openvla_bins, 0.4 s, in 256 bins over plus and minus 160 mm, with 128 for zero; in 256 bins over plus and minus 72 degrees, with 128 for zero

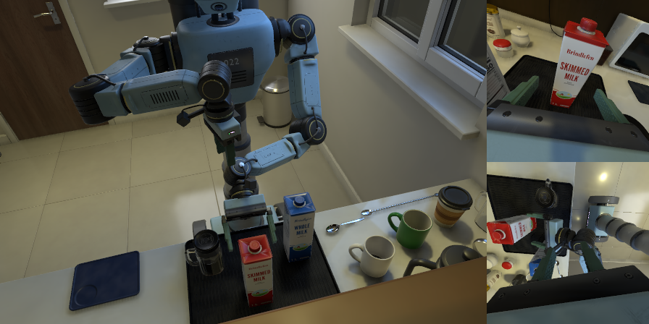R -45 -19 876, 8 74 67, -48 -56 68, 48. L 23 212 908, 20 88 -43, -98 16 -13, 107. Camera 917, -7 -74 -67

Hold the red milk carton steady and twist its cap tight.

128 128 128 128 128 128 112 120 86 132 136 127 129 247
